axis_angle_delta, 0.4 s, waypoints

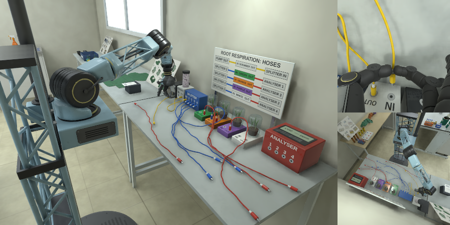R 775 505 42, 2 -10 -99, -6 99 -10, 1, tips 0 -15 158, 30 116 164, 0 9 160, -30 116 164. Base. Camera -23 -838 659, 46 78 -43, 86 -51 0

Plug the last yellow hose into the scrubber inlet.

position: 1.0 0.1 0.2; rotation: 0.56 0.42 -0.72 0.3; gripper: 0.1; thumb: 0.0 0.3 -0.1; index: 0.0 0.1 -0.1; middle: 0.0 -0.5 -0.3; ring: 0.0 0.0 0.0
base: 0.0 0.0 0.0
